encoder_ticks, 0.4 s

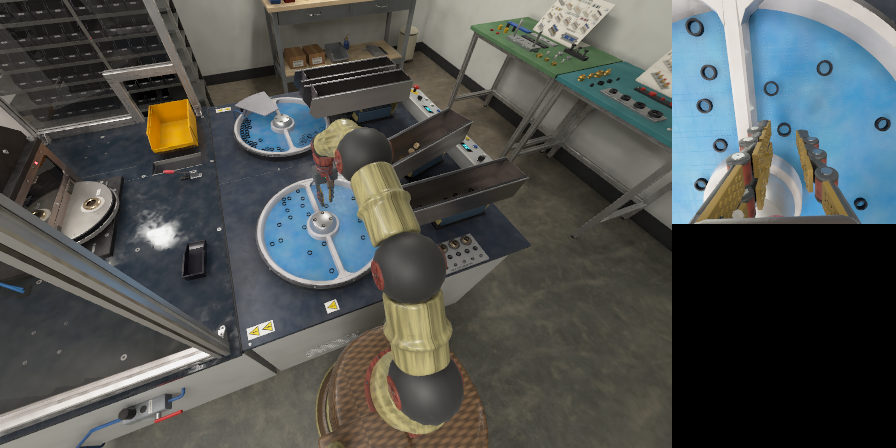R joints 3 43 25 61 0 51 -3, 756 -40 51, 0 0 -100, 0 -100 0, 27. Torso joints 263. Base. Camera 49 167 902, 55 -19 -82, -33 -94 0
2084,2534,2334,2745,2045,2624,2014,27,263,0,0,2048

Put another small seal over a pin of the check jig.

2084,2555,2340,2737,2045,2605,2014,27,263,0,0,2048
